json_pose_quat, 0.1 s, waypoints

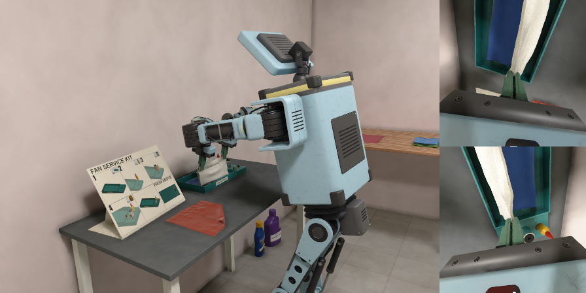R 584 -140 121, 22 1 -98, 97 11 22, 2. L 565 64 118, 22 4 -98, -97 -9 -22, 2. Base. Camera -615 1290 635, 63 -74 -24, -77 -64 -4
{"right": {"position": [0.584, -0.140, 0.121], "rotation": [0.079, 0.663, 0.741, 0.076], "gripper": 0.002}, "left": {"position": [0.565, 0.064, 0.118], "rotation": [0.087, -0.737, 0.667, -0.069], "gripper": 0.002}, "base": [0.000, 0.000, 0.000]}

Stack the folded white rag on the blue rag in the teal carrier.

{"right": {"position": [0.600, -0.138, 0.104], "rotation": [0.094, 0.662, 0.738, 0.094], "gripper": 0.000}, "left": {"position": [0.580, 0.065, 0.101], "rotation": [0.102, -0.735, 0.665, -0.083], "gripper": 0.000}, "base": [0.000, 0.000, 0.001]}
